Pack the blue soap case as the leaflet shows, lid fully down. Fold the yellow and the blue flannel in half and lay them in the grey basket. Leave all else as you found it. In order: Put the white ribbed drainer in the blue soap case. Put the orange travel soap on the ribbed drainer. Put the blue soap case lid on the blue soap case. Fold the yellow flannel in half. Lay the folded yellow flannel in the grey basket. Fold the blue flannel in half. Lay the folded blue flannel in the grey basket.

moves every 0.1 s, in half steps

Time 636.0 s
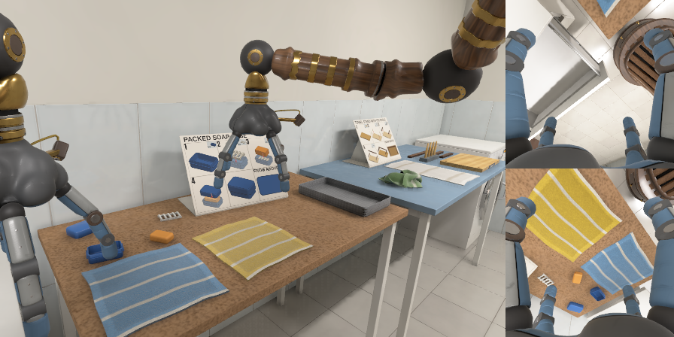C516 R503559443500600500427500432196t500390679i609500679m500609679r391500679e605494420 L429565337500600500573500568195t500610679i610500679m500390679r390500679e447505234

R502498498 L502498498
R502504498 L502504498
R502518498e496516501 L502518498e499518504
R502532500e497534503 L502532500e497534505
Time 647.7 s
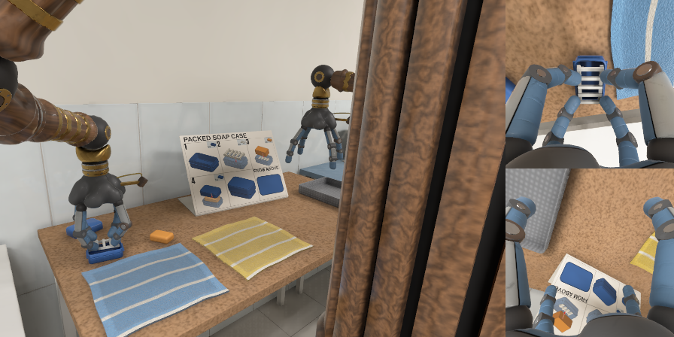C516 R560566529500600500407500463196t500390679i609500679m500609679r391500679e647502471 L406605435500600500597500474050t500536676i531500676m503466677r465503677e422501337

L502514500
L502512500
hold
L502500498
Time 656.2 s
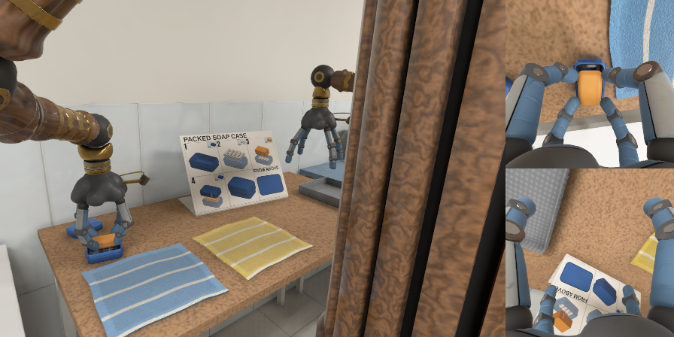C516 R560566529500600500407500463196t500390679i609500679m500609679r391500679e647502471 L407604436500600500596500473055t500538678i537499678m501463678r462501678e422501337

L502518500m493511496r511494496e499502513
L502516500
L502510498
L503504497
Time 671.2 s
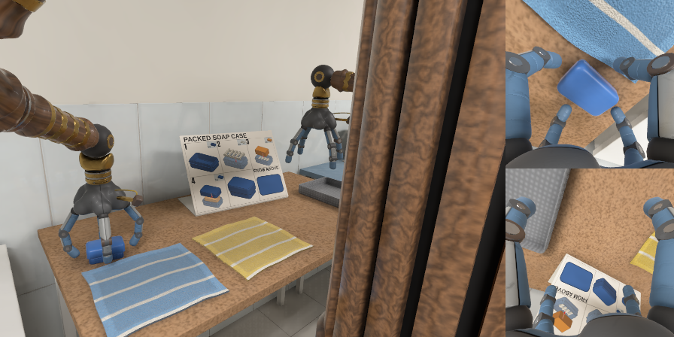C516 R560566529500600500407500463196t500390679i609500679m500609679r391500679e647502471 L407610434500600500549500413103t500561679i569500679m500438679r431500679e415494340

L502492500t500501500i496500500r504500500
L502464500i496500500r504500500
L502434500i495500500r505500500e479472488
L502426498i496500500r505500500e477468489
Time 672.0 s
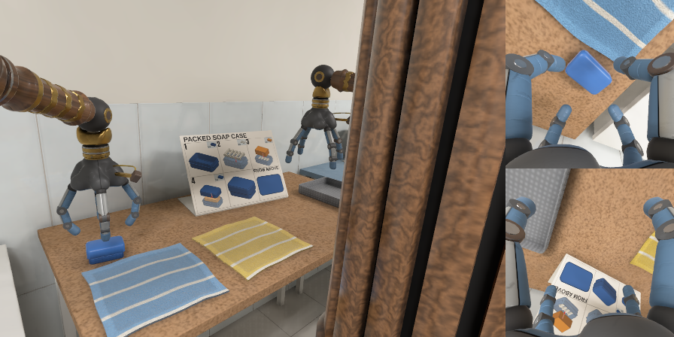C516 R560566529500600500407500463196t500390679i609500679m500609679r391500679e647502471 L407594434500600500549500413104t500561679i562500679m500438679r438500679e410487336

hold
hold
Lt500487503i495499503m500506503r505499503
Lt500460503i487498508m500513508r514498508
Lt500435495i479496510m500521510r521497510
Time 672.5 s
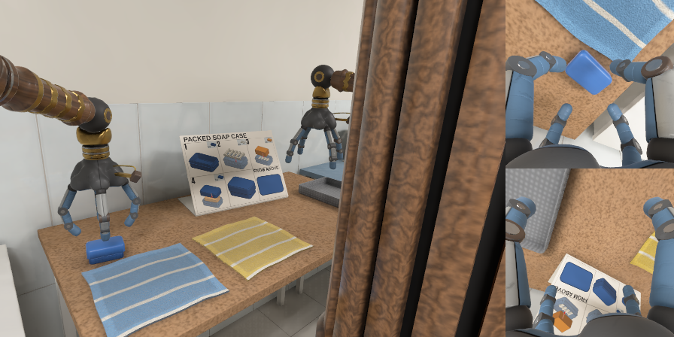C516 R560566529500600500407500463196t500390679i609500679m500609679r391500679e647502471 L407594434500600500549500413087t500548682i559499682m500442682r441499682e410487336

Lt500427481i472496506m499527507r528497506
Lt500447478i481497503m499518503r518498503
Lt500473484
Li494499500m500506500r506500500
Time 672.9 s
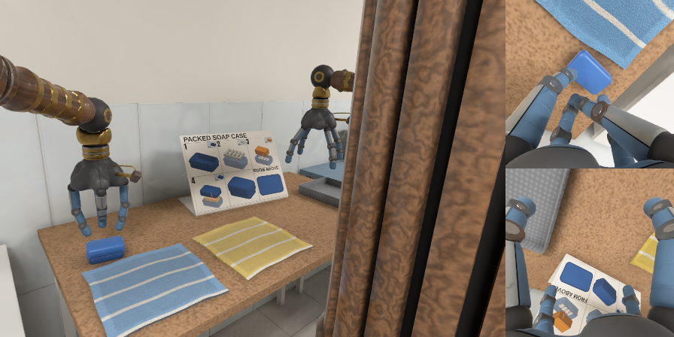C516 R560566529500600500407500463196t500390679i609500679m500609679r391500679e647502471 L407594434500600500549500413000t500475663i536495689m499464689r464496690e410487336

Lt500502502i494500496m500506497r507501496
Lt500512509i491502482m501511483r509502482
Lt500520513i496504460m501507460r505503460
Lt500521513i506505450m501496449r494503450
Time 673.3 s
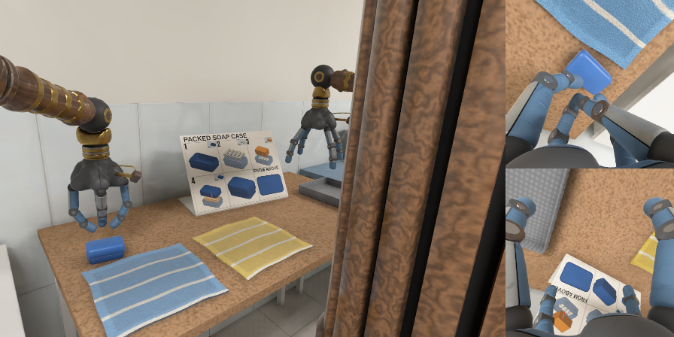C516 R560566529500600500407500463196t500390679i609500679m500609679r391500679e647502471 L407594434500600500549500413000t500479666i524496679m499472682r476498679e410487336

Lt500518511i512503461m501495456r488502461
Lt500513508m500496477
Lm500495492
Li502500498r498500498
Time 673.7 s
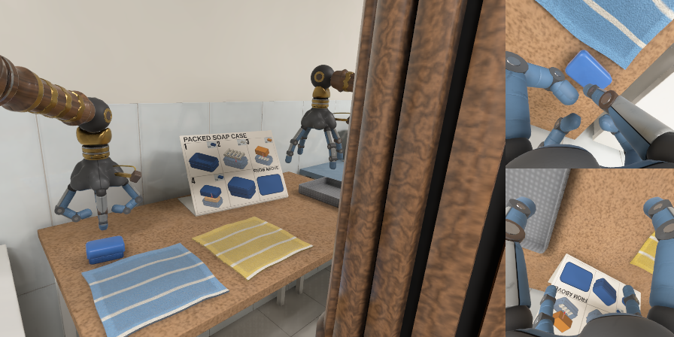C516 R560566529500600500407500463196t500390679i609500679m500609679r391500679e647502471 L407594434500600500549500413013t500499679i534500633m500467635r466500633e410487336

Lt500510504m500506502
Lt500512504m500506502
Lt500512504
Lt500512504m500506502
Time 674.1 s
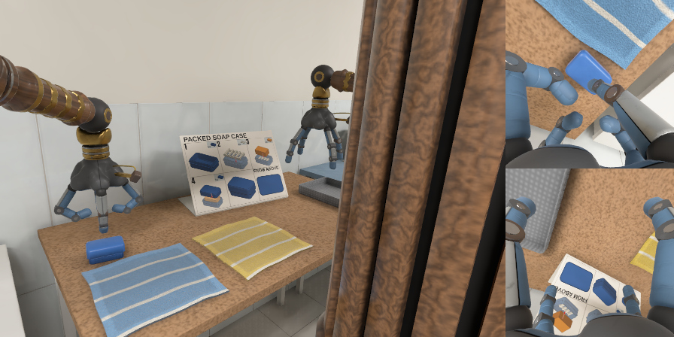C516 R560566529500600500407500463196t500390679i609500679m500609679r391500679e647502471 L407594434500600500549500413019t500510683i534500632m500471636r466500632e410487336

Lt500512503m500506502
Lt500512503m500506502
Lt500512502m500506501
Lt500512502m500506501
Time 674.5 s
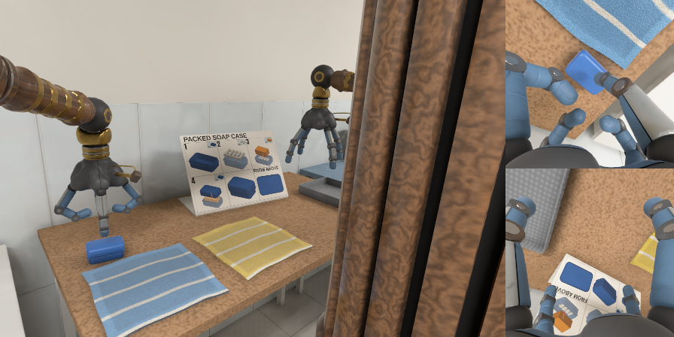C516 R560566529500600500407500463196t500390679i609500679m500609679r391500679e647502471 L407594434500600500549500413027t500525686i534500632m500478638r466500632e410487336

Lt500512502m500506501
Lt500512501m500504502
Lt500512501m500502503
Lt500512500m500500504
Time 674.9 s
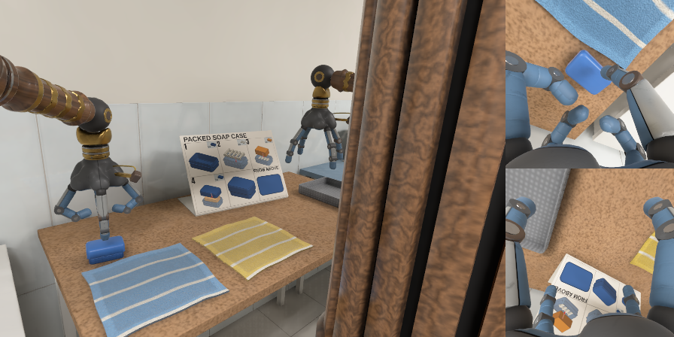C516 R560566529500600500407500463196t500390679i609500679m500609679r391500679e647502471 L407594434500600500549500413037t500540688i534500632m500483641r466500632e410487336

Lt500512500m500499504
Rt500501500 Lt500512499m500499505
Rt500521508i490501504m500490504r510500504 Lt500512499m500499504
Rt500560512i469502511m500469511r531502511 Lt500509499m500499504
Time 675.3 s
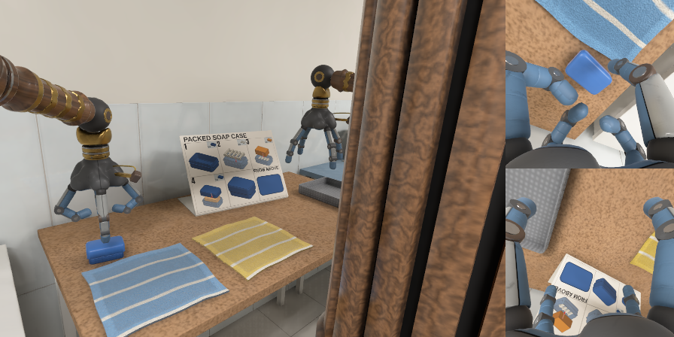C516 R560566529500600500407500463194t500394681i608500680m500608680r392500680e647502471 L407594434500600500549500413053t500555688i534500632m500482646r466500632e410487336

Rt500596503i442504512m499442512r558503512 Lt500503498m500498504
Rt500614475i430504506m499430506r570503506 Lt500498498m500498504
Ri450503502m499450502r550502502 Lt500496498m500498504
Rt500540478m500474499 Lt500494498m500499504
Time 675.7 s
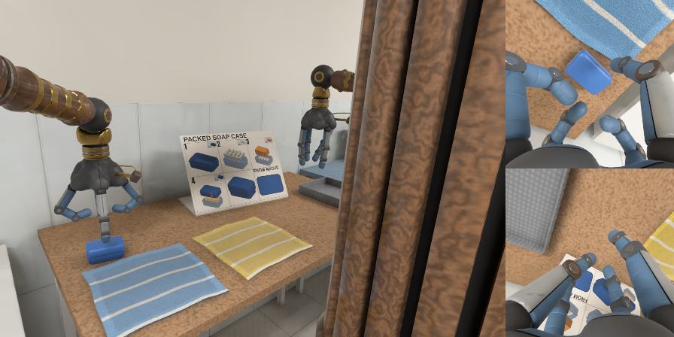C516 R560566529500600500407500463009t500514671i543504691m499543691r457503691e647502471 L407594434500600500549500413056t500556685i534500632m500480651r466500632e410487336

Ri497501500m500497500r503500500 Lt500494498m500499504
Ri498500496m500494496r502500497 Lt500494498m500498504
Rt500491507i494498483m500493483r506498483 Lt500494497m500498504
Rt500483512i492496459m501490459r509497459 Lt500495497m500498504
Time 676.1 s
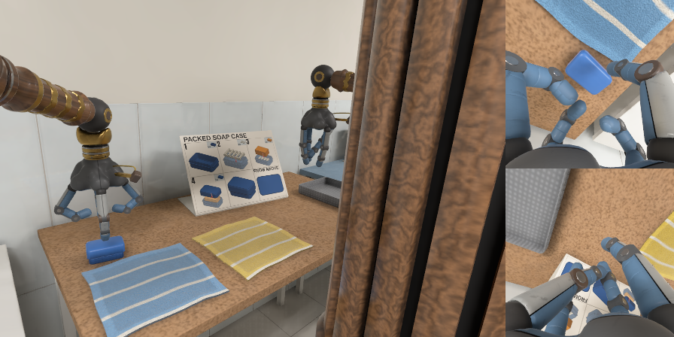C516 R560566529500600500407500463000t500522665i532505686m499530686r468503687e647502471 L407594434500600500549500413051t500549683i534500632m500478656r466500632e410487336

Rt500478514i501495449m501502448r499497448 Lt500495497m500498504
Rt500480512i504497458m501504456r496498458 Lt500495497m500498504
Rt500489506i508499483m500504474r491499483 Lt500494497m500498504
Rt500497501i506500497m500505493r494500497 Lt500495497m500497504
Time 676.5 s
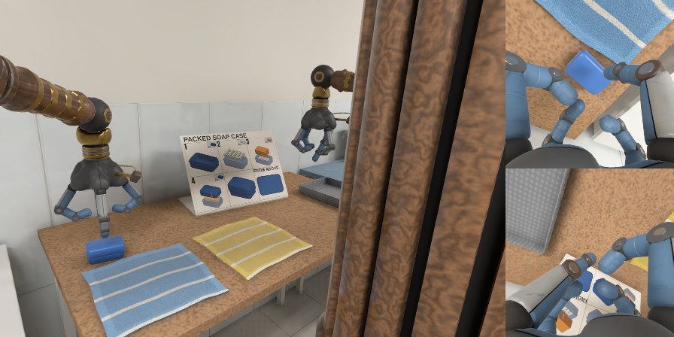C516 R560566529500600500407500463011t500501678i530500634m500532634r470500634e647502471 L407594434500600500549500413047t500542679i534500632m500475661r466500632e410487336

Rt500499500i504500498m500503498r495500498 Lm500497504
Rt500489504m500494502 Lt500499499m500497504
Rt500488504i501500497m500494502r499500497 Lm500497504
Rt500488504 Lm500497504
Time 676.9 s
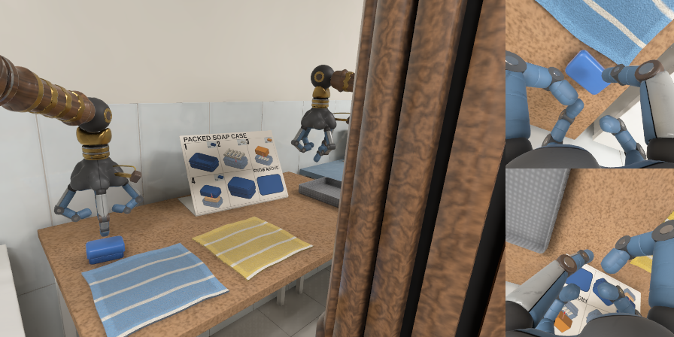C516 R560566529500600500407500463017t500493681i534500633m500530634r466500633e647502471 L407594434500600500549500413047t500539677i534500632m500472666r466500632e410487336

Rt500488503m500494502 Lm500497504
Rt500488503m500494502 Lm500497504
Rt500488503m500494501 Lm500497504
Rt500488502m500494501 Lm500496504
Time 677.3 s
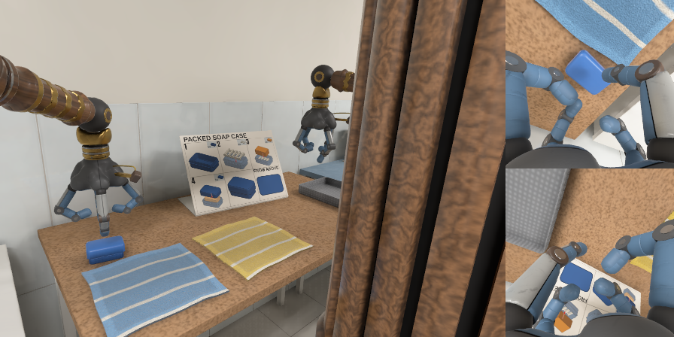C516 R560566529500600500407500463025t500478685i534500632m500523637r466500632e647502471 L407594434500600500549500413051t500539677i534500632m500468671r466500632e410487336

Rt500488502m500494501 Lm500496503
Rt500488501m500495501 Lm500496503
Rt500488501m500497502 Lm500496503
Rt500488501m500499503 Lm500496503
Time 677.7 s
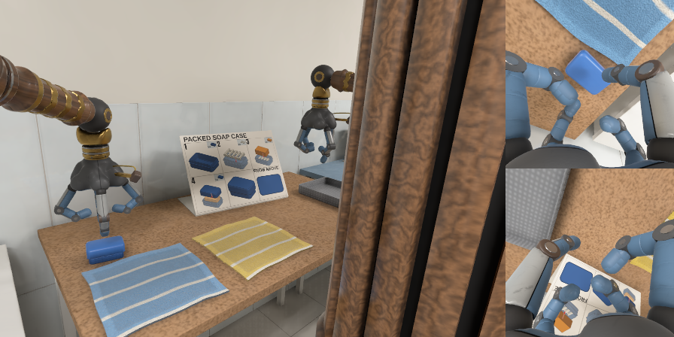C516 R560566529500600500407500463034t500464687i534500632m500517638r466500632e647502471 L407594434500600500549500413056t500539677i534500632m500463675r466500632e410487336

Rt500488500m500500504 Lm500496503
Rt500488500m500500504 Lm500496503
Rt500488499m500500504
Rt500490499m500501504
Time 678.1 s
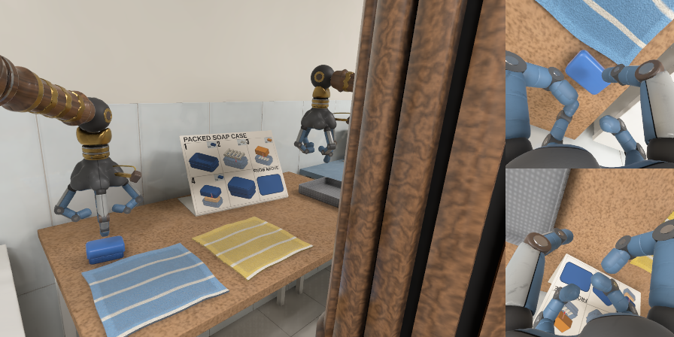C516 R560566529500600500407500463049t500449687i534500632m500517643r466500632e647502471 L407594434500600500549500413061t500539677i534500632m500458678r466500632e410487336

R503498497t500495498m500501504
R505498497t500501498m500501504
Rt500504498m500501504
Rt500506498m500501504
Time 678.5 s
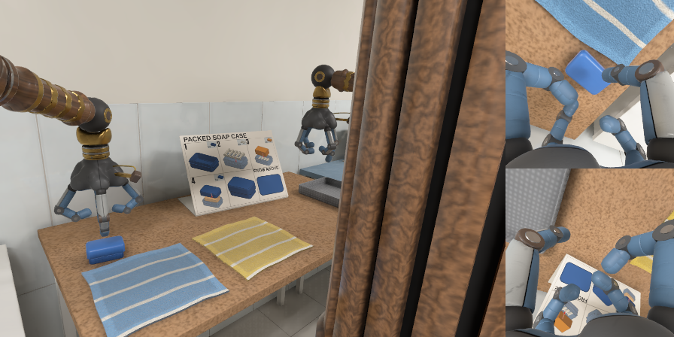C516 R561566528500600500407500463053t500446685i534500632m500519648r466500632e648502471 L407594434500600500549500413061t500539677i534500632m500458679r466500632e410487336

R502498498t500506498m500502504
Rt500506497m500502504
Rt500505497m500502504 B499496503
Rt500505497m500502504 B499484513
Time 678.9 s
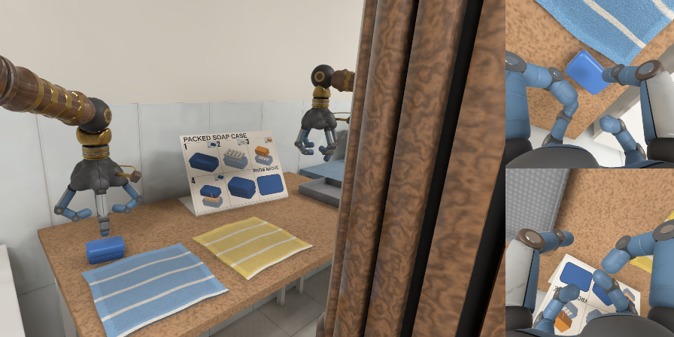C516 R560566528500600500407500463048t500454681i534500632m500521653r466500632e648502471 L407594434500600500550500413061t500539677i534500632m500458679r466500632e411487336

Rt500505497m500502504 B499469527
Rt500506497m500502504 B498456537
Rm500502504 B498450541
Rt500503498m500502504 B498451540
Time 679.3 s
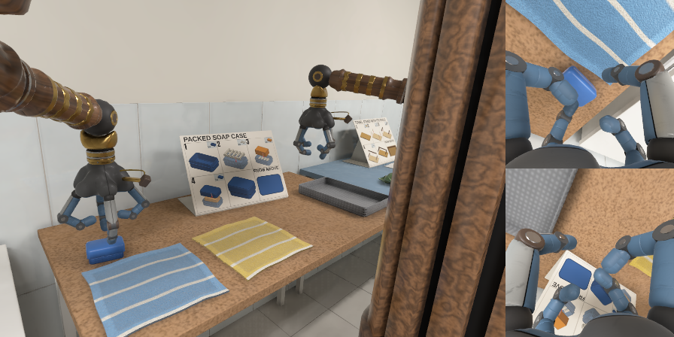C516 R560566533500600500412500453044t500460678i534500632m500523658r466500632e652502485 L417594424500600500558500419061t500539677i534500632m500458679r466500632e430487327

Rt500501499m500502504 B499460533
Rm500502504 L493504497 B499475521
Rm500503504
Rm500503504
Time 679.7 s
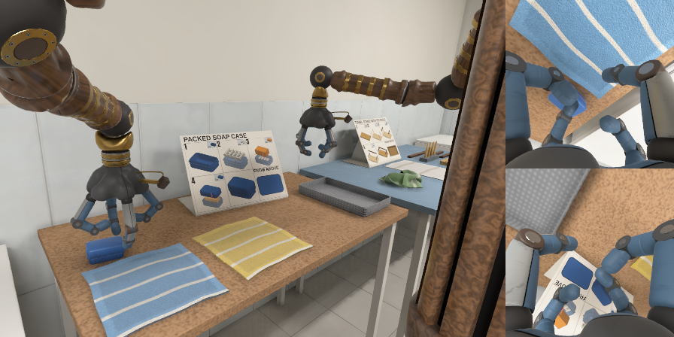C516 R560566538500600499415499447045t500461677i534500632m500526663r466500632e654502495 L425594419499600500563500423061t500539677i534500632m500458679r466500632e444487322

Rm500503504
Rm500503504
Rm500503504
Rm500503504
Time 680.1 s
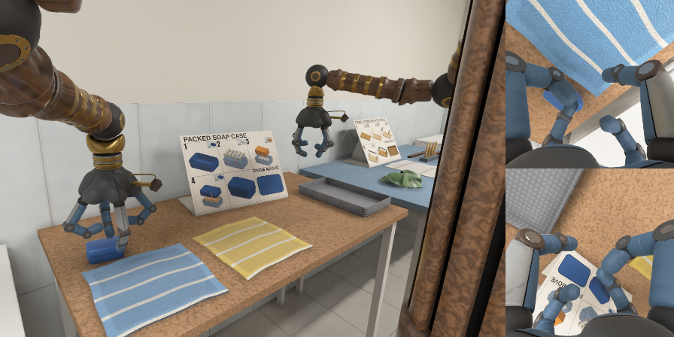C516 R557565536500600500415500447049t500461677i534500632m500530668r466500632e654502494 L423594417500600500564500423061t500539677i534500632m500458679r466500632e443487321

Rm500503504
Rm500503504
Rm500504504
Rm500504503
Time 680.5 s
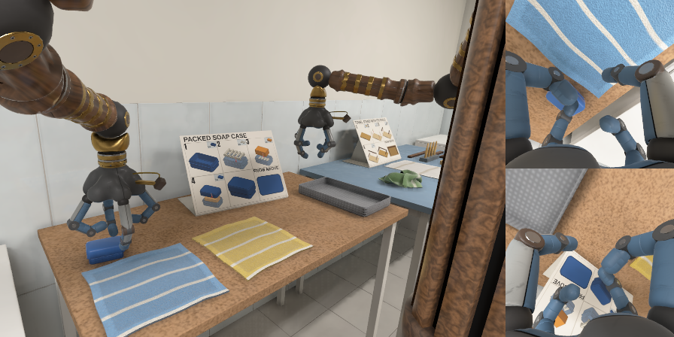C516 R559566537500600500415500448053t500461677i534500632m500534673r466500632e654502495 L424594418500600500563500423061t500539677i534500632m500458679r466500632e443487322

R498500492500504500500m500504503 L506498499
R491508479498514500500m500504503 L520498506502500500500
R485518466496524501500m500504503 L535498513
R479524458496530501500m500504503 L547500517502498498500
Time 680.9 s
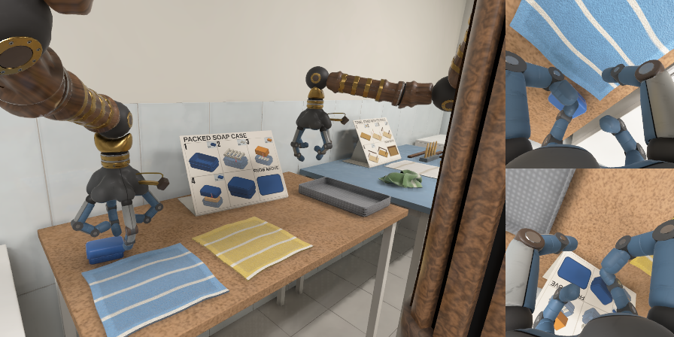C516 R556568533500600498410499456058t500461677i534500632m500539676r466500632e652505492 L427594419500600501563501423061t500539677i534500632m500458679r466500632e444488322

R475526452496534501500m500504502 L553500519503498495500
R473526451496534501500 L556500521
R473526451497534503500m500501501 L556500521503500497500
R473526451497536503500 L558500520505498495500
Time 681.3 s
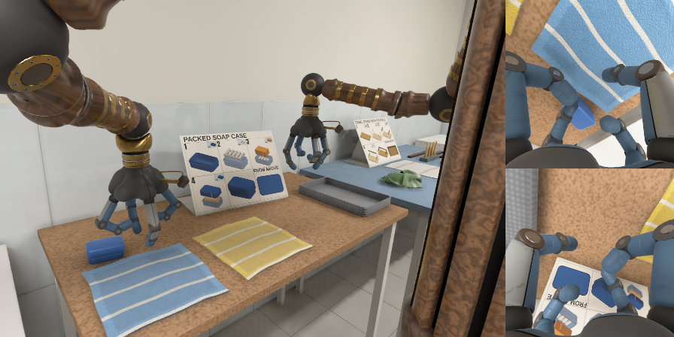C516 R550574522498600495402497481062t500461677i534500632m500542678r466500632e647513483 L439595424503600503564501423061t500539677i534500632m500458679r466500632e447492323

R475526450496536501500 L557500518e508516510
R475526448496534501500 L558500520503500497500e507514515
R473526451496534501500 L558500522503500497500e511518514
R473524451494536501500 L558500522503498495500e515520513
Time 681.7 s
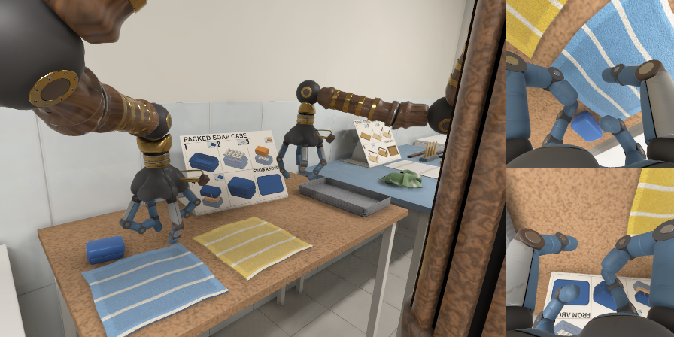C516 R544580511496600493400496508062t500461677i534500632m500542679r466500632e641520473 L451595429505600506565501424061t500539677i534500632m500458679r466500632e450496325

R475526450494536501500 L556500521503498495500e515520513
R475526450496534501500 L556500521503498497500e515520513
R475526450497534503500 L558500520503498497500e515520513
R473524451497534503500 L560500520505500495500e515520513
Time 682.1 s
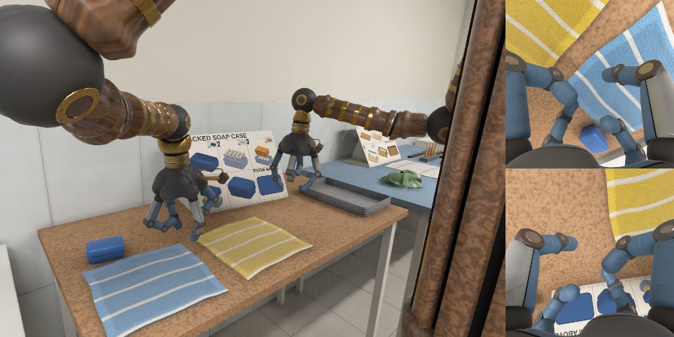C516 R537585501493599490406497535062t500461677i534500632m500542679r466500632e636525462 L463595434508599508566501425061t500539677i534500632m500458679r466500632e453500327

R473524451496536501500 L558500520
R475526450496536501500 L556500521503498497500
R475526452496534501500 L556500521503498497500
R475526452497534503500e481514451 L549500518503498497500
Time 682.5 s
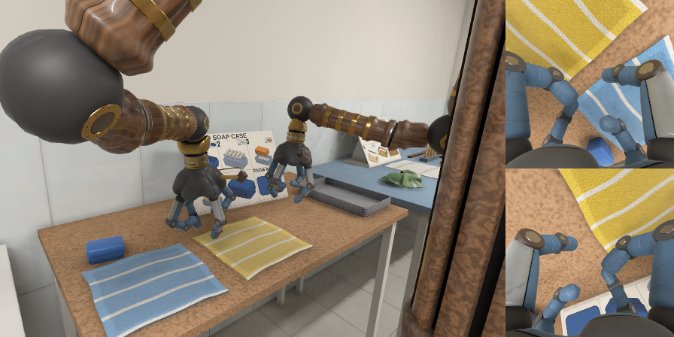C516 R531591490490599489419498559062t500461677i534500632m500542679r466500632e631530450 L475596439510599511567501426061t500539677i534500632m500458679r466500632e457505329

R476524454497532503500e481512451 L544500515503500497500
R482518463498526500500e483508459 L533500511
R488512474498518500500e488506472 L522498508502500498500
R497506486e496502489 L513498503
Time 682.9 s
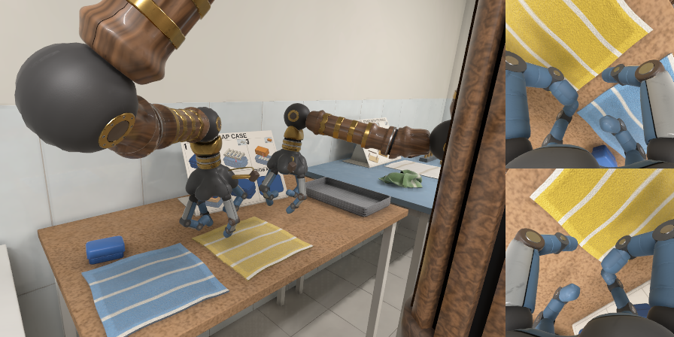C516 R526596482487599490433499574061t500461677i534500632m500542679r466500632e628532440 L482596441512598513567501426061t500539677i534500632m500458679r466500632e459507331

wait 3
L502498500
hold
R504498499
R506498501
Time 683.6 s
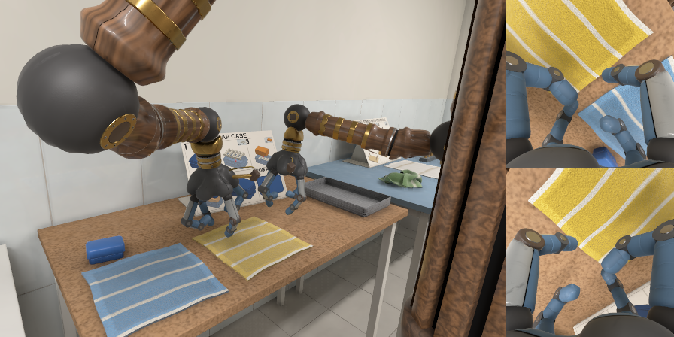C516 R526596481487599489433499574061t500461677i534500632m500542679r466500632e627532439 L482596442513598513567501426061t500539677i534500632m500458679r466500632e459507331

hold
hold
R505524495 L508522500
R506548490 L515546501500500502500
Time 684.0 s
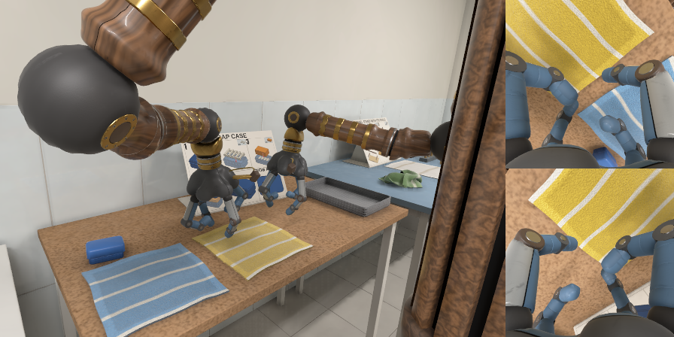C516 R526596482486599490433499574061t500461677i534500632m500542679r466500632e627532438 L482596442513598513567501426061t500539677i534500632m500458679r466500632e460508332

R506556490500502502500 L518556500
R506552490 L514552499
R505542495e500500498 L510544498
R503532497e505498515 L506534499
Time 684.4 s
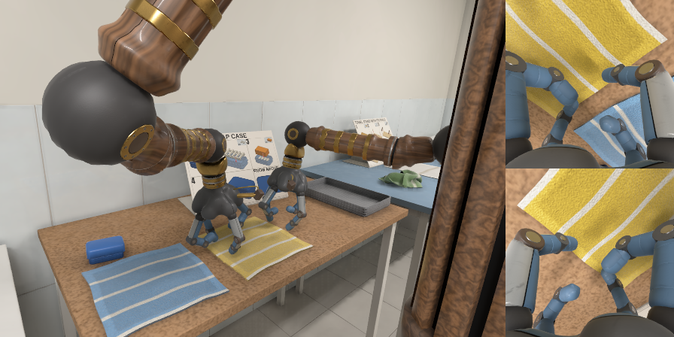C516 R527609480486598489434499575061t500461677i534500632m500542679r466500632e626533433 L485609442512598513567501426061t500539677i534500632m500458679r466500632e463511334

R504526499 L502526502
R504522499 L502520500
R504510499 L502510498
R503502497
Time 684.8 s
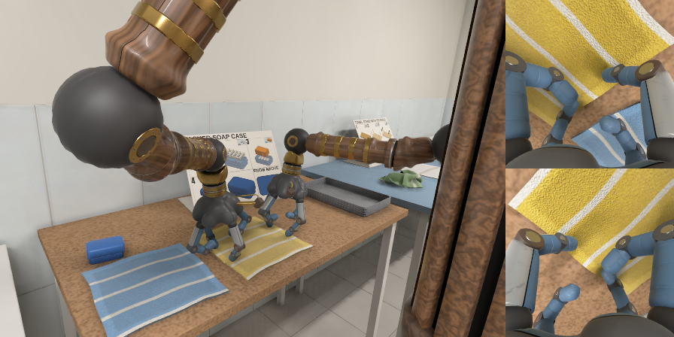C516 R527614480486598490433498575061t500461677i534500632m500542679r466500632e626533434 L485614442512598513567502426061t500539677i534500632m500458678r466500632e464512335

hold
hold
Lt500490501m500506501
Lt500495505
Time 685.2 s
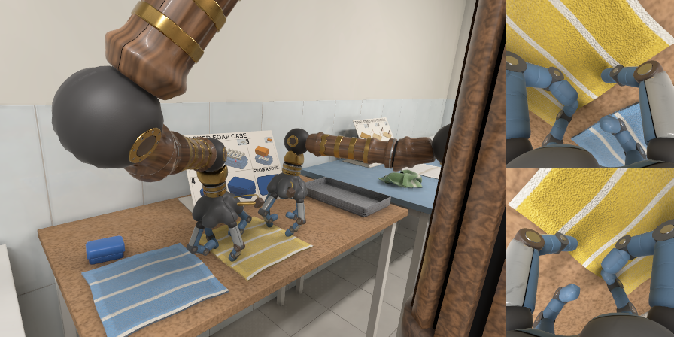C516 R527614480486598490433498575061t500461677i534500632m500542679r466500632e626533434 L485614442512598513567502426057t500535678i534500632m500459679r466500632e464512335

Lt500495505m500506501
Lt500495504m500507501
Lt500495504m500507501
Lt500493502m500507501
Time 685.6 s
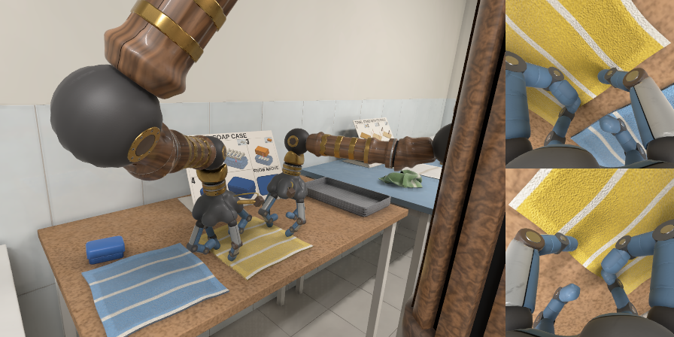C516 R527614480486598490433498575061t500462677i534500632m500542679r466500632e626533434 L485613441513598512567500426046t500531684i534500632m500465681r466500632e464512335

Lt500488499m500507501
Lt500484496m500507500
L501512504503498503500t500482494m500507500
Lt500480493m500507500
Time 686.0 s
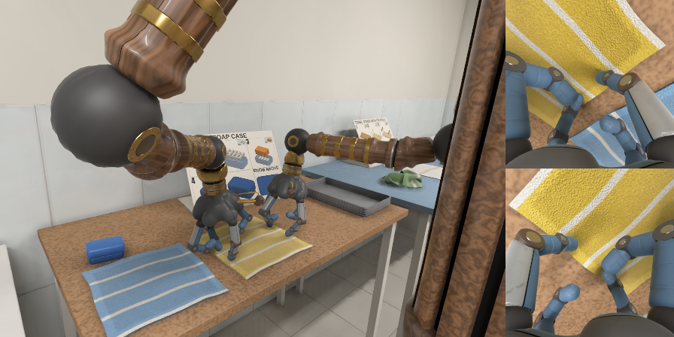C516 R527614480486598490434498575061t500462676i534500632m500542679r466500632e626533434 L486613441513598511567499426033t500525684i534500632m500472682r466500632e464512335

L497510507t500481493m500508499
Lm500509498
Lt500494497m499509497
Rt500510501m500494501 Lm500509497
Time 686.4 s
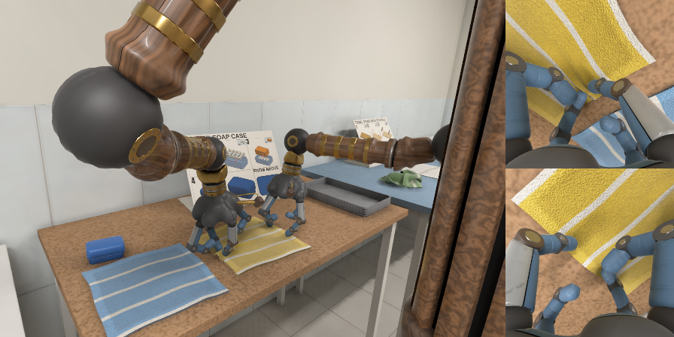C516 R527614480486598490434498575061t500461677i534500632m500541679r466500632e626533434 L485613442512598513567502426010t500509678i534500632m500479681r466500632e464512335

Rt500505505m500494501 Lm500510497
Rt500505505
Rt500505504m500493501 Lm500510496
Rt500505504m500493501 L504504499m499512495
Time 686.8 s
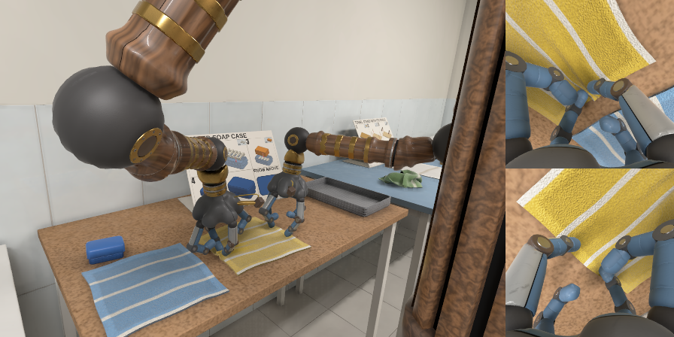C516 R527613479487598489433499575049t500467682i534500632m500535680r466500632e626533435 L485614442511598513567502426006t500508677i534500632m501483680r466500632e464512335

Rt500508502m500493501
Rt500511499m500493500 Lm499512495
Rt500516496m500493500 Lm500512494
Rt500518495m500493500 Lm500513494
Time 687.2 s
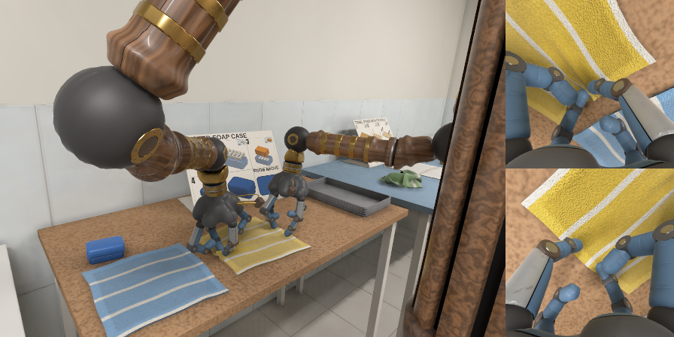C516 R528612479488598488433501574037t500471685i534500632m500527681r466500632e626533436 L485614442511598513567502426004t500508677i534500632m501485680r466500632e465512335

Rt500519494m500493500
Rt500520493m500493499
Rm500491498
Rt500511495m500490497
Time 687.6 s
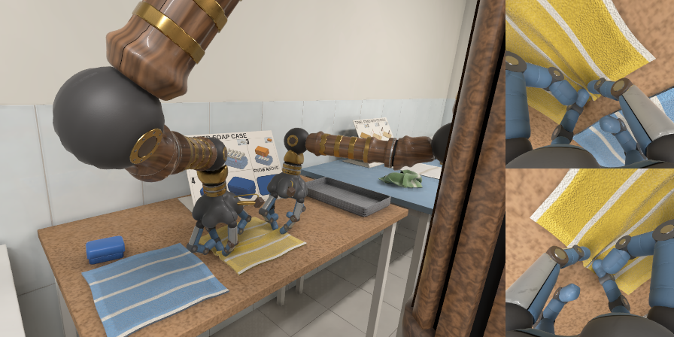C516 R527613480487598489433500575012t500488680i534500632m500519680r466500632e626533436 L485614442511598513568502426003t500509678i534500632m501486680r466500632e465512335

Rm500490497
Rm500490496
Rt500503498m500489496
Rm500489495
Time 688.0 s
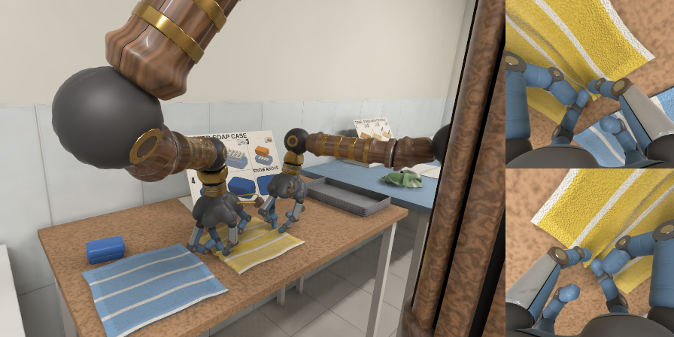C516 R527614480486598490433498575004t500490678i534500632m500514679r466500632e626533434 L485614442511598513568502426003t500509678i534500632m501486680r466500632e464512335

Rm500489495
hold
R503498497 L503498497
R503494497 L503494497
R503490497 L504492499
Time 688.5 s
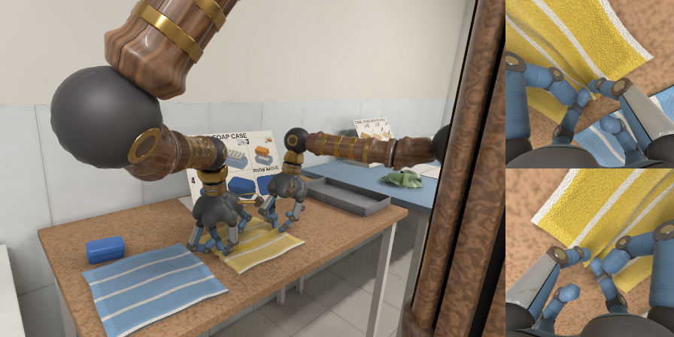C516 R527613480486598490433498575003t500490678i534500632m500512679r466500632e626533434 L485613442511598513567502426001t500510678i534500632m501489679r466500632e464512334

R503486497 L504488501
R503478497 L504478501
R503470497 L504470501
R503466495 L504466501
